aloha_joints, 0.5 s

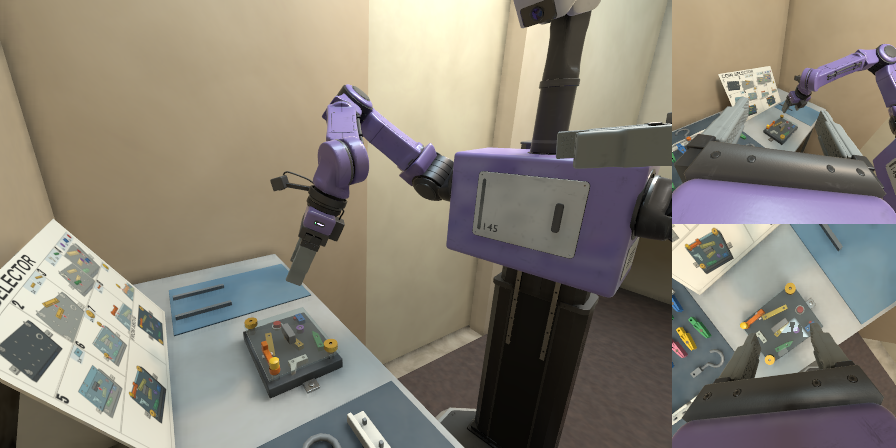R joints 142 36 42 109 -55 -84 -60, 533 -228 174, 32 -26 -91, -62 -79 1, 70. L joints 151 84 54 126 -11 -37 140, 446 145 402, 39 -92 -9, -92 -39 -3, 94. Torso joints 715. Base. Camera 822 230 429, -61 -73 -31, -76 65 -2
[2.631, 1.464, 0.937, 2.198, -0.194, -0.649, 2.443, 1.00, 2.486, 0.625, 0.738, 1.908, -0.964, -1.469, -1.041, 0.75, 0.715, 0.000, 0.000, 0.000]

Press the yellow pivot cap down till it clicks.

done
